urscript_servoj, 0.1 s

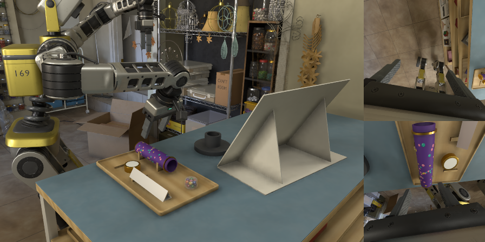R joints 112 87 -115 109 -63 90 -102, 317 -351 112, -20 40 -89, -86 -52 -4, 64. L joints 127 40 -98 98 -60 102 -121, 404 169 313, 0 0 -100, 0 -100 0, 110. Torso joints 377. Base. Camera 119 -1213 441, 30 90 -32, 95 -31 2
servoj([1.9589, 1.5240, -2.0124, 1.8943, -1.1073, 1.5635, -1.7716]) # right
rq_move(107) # right
servoj([2.2178, 0.7015, -1.7147, 1.7068, -1.0428, 1.7757, -2.1140]) # left
rq_move(0) # left
set_torso([0.377])
set_base([0.000, 0.000, 0.0000])

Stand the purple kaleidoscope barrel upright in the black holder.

servoj([1.9116, 1.5492, -2.0376, 1.8461, -1.0944, 1.5186, -1.7495]) # right
set_base([0.000, 0.000, -0.0004])
